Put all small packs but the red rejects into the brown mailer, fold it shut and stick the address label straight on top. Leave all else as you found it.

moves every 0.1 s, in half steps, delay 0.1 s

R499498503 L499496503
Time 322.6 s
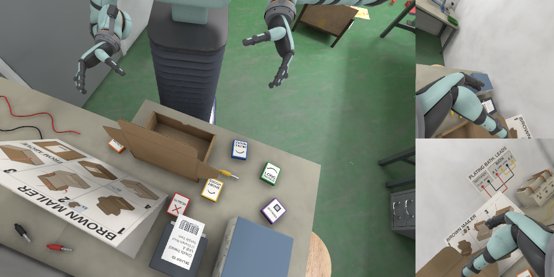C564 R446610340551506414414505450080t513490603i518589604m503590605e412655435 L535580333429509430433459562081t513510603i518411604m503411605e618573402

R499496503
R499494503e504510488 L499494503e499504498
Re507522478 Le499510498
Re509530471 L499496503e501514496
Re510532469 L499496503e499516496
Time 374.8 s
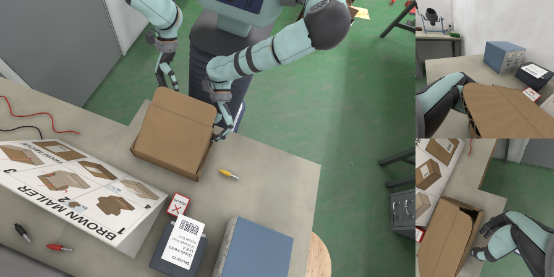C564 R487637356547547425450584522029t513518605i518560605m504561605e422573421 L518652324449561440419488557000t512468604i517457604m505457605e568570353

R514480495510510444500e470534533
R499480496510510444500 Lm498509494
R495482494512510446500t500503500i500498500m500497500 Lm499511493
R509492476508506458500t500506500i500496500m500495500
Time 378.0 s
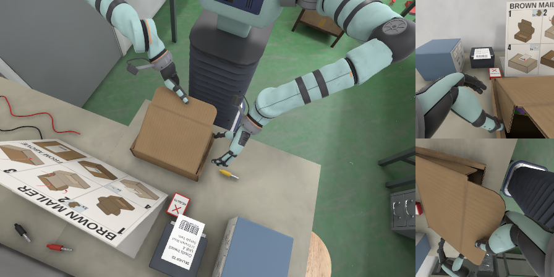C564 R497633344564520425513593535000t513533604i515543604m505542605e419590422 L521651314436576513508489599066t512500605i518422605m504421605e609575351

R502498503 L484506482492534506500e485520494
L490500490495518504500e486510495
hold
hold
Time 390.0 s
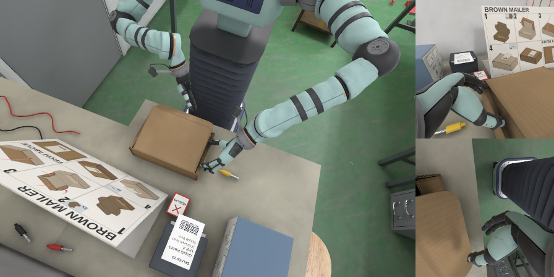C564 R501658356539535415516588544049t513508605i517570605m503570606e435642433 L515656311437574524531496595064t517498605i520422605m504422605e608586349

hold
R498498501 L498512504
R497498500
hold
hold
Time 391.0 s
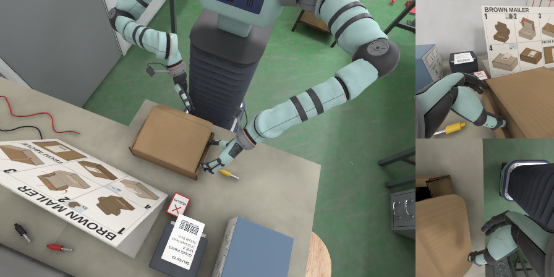C564 R498658356545525414510594533044t513510605i517567605m503567606e432643439 L515657311437574523531497595064t518498605i521422605m504422605e608586349

R470500503453474511500t500504500
R474502499453476511500
R492500483459480512500t500503499i500498500m500498499
R510498467467486513500t500508498i500494499m500496499
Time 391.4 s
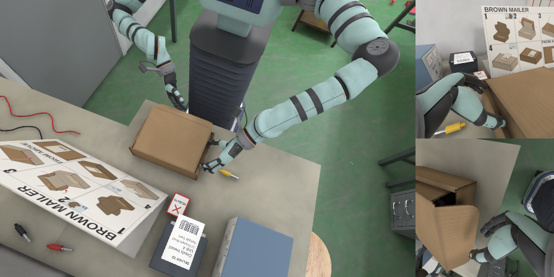C564 R492658356560499420498600498036t513514605i517562605m503563606e428645452 L515657311437574524532497595064t518498605i521422605m504422605e608586349

R522496463477492510500t500504500i500496500m500495500
R524496469485496507500t499504500i500496500
R517496482t499502501i500497501m500496501
R506498495497500500500t500504500i500496500m500495500
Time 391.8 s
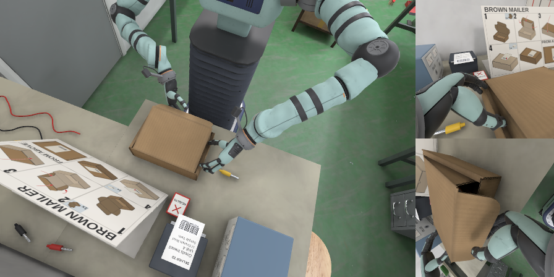C564 R496657349567490427491597478026t513519604i517558605m503559605e431647448 L515657311437574524532497595064t518499605i521422605m504422605e607586349

Rt500504500i501495500m500494500
Rt500505500i501494500m500494500
Rt500504500i500495500m500494500
Rt500504500i500495500m500494500
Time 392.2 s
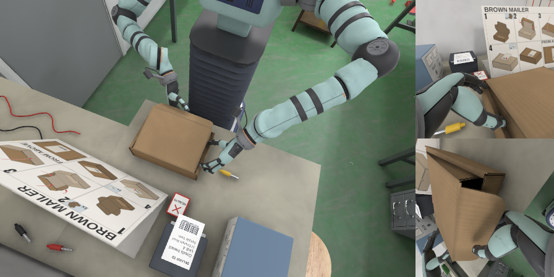C564 R497657349567489427491597477017t513524604i518553605m503553606e432647448 L515657311437574524532497595064t518498605i521422605m504422605e607586349

Rt500504500i500494500m500494499
Rt500505500i500495500m500494499
Rt500505500i500494500m500494499
Rt500505500i500495500m500499500
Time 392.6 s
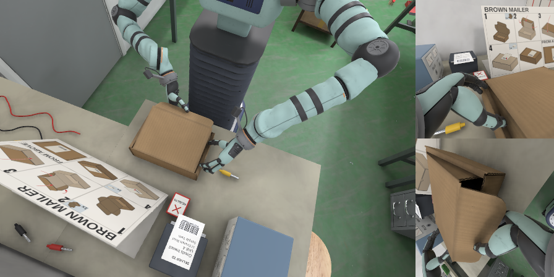C564 R497657349567489427491597477005t513529605i518546606m503547606e432647448 L515657311437574524532497595064t518498605i521422605m504422605e607586349

Rt501509497i499494497m500497498
Rt502518492i499489494m501494496
Rt503525487i498486491m501490494
Rt503524488i499487493
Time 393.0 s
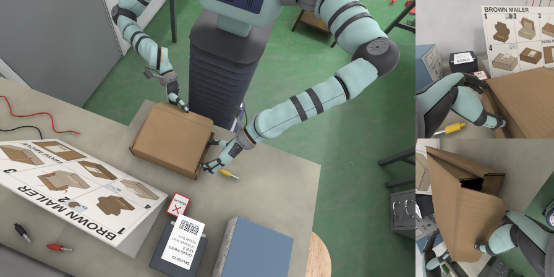C564 R497657349567489427491597477000t513531604i518541604m503546605e432647448 L515657311437574524532497595064t518498605i521422605m504422605e607586349

R498486501500502500500m500489495
R498464501500504500500t504523489
R498448497497504500500i499486493
R496444491494504502500
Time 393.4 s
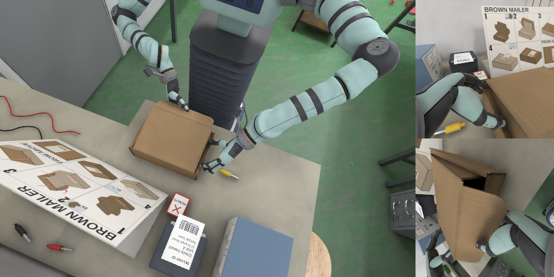C564 R497653349566489426491597477000t512533603i516542604m502545605e432647447 L515657311437574524532497595064t518498605i521422605m504422605e607586349

R495446486493504500500
R491448482492506499500m502493496
R490450477490506500500
R488454474491506502500
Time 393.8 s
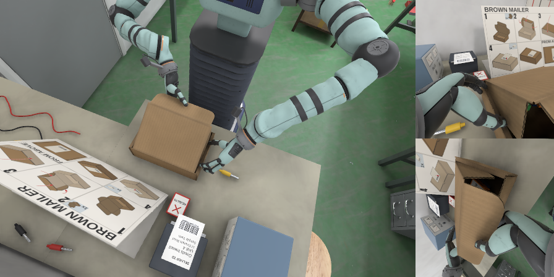C564 R496641346563485424489596473000t514532604i518542605m503542604e431644443 L515657311437574524532497595064t518498605i521422605m504422605e607586349

R490466480493506500500t500512496i499492497m500497499
R494482492t499500500i500499500m499500501
Rt499499500i500501500m499502501
Rt499499499i500501499m499503500
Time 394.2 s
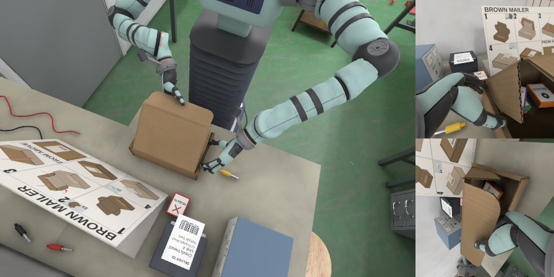C564 R494634341561482423487594469000t514531604i518543605m503542604e431643439 L515657311437574524532497595064t518499605i521422605m504422605e607586349

Rt500499499i500502499m499503499
Rt500498500i500502500m499504500
Rt499495500i500508500m500507501
Rm501507501
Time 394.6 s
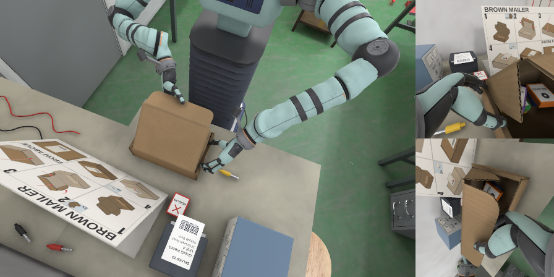C564 R494634342561482423487594468003t514529604i518545605m502545604e431643439 L515657311437574524531497595064t518499605i521422605m504422605e607586349

Rt499497500
Rt499500501i499502501
R499504508508502497500t500495501i499506501m500507501
R500512523521506491500t500493500i499508500m500509500
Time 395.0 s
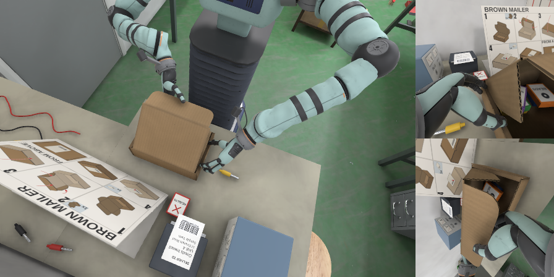C564 R494634342561482423487594468014t513525604i518552605m503552605e431643439 L515657311437574524531497595064t518499605i521422605m504422605e607586349

R506516534532508486500m500508500
R518516537539510482500t500496500
R521506531545512483500t500498500i500503500m500502500
R519488521548512484500t500493500i500507500m500507500
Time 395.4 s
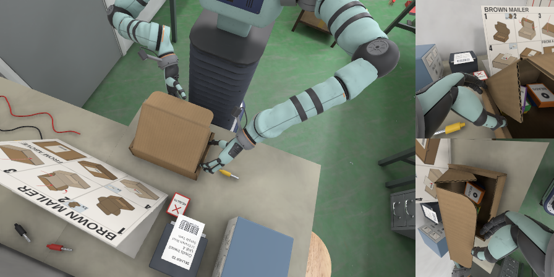C564 R495638348554494416496599490029t513519604i517560605m503560605e431643440 L515657311437574524531497595064t518498605i521422605m504422605e607586349

R513470513551512484500t500495500i500505500m500505500
R508460507552512483500t500493500i500506500m500506500
R506456498551510484500t500496500
R505456486549510488500
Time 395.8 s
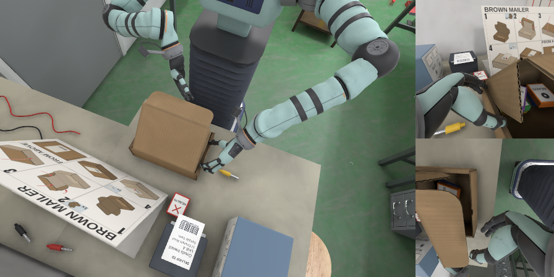C564 R498634352547519414511596527040t513513604i517566605m503566605e431634428 L515657311437574524532497595064t518498605i521422605m504422605e607586349

R505456481546510490500
R506458478540510492500
R502470483528506494500
R502486493512502496500
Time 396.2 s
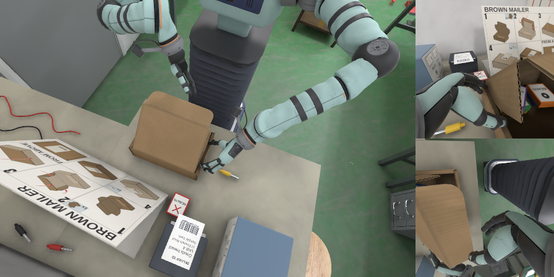C564 R499626348543544421522580556044t512511604i517568605m503568605e434622415 L515657311437574524531497595064t518499605i521422605m504422605e608586349

hold
hold
R497498500
hold
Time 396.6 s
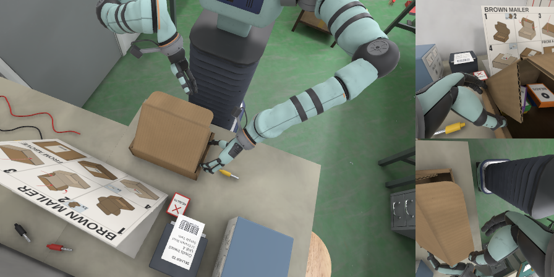C564 R499625347543547423524576560044t512511604i517568605m503568605e435620413 L515657311437574524531497595064t518499605i521422605m504422605e608586349

hold
R499500498
hold
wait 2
R493480475513502497500
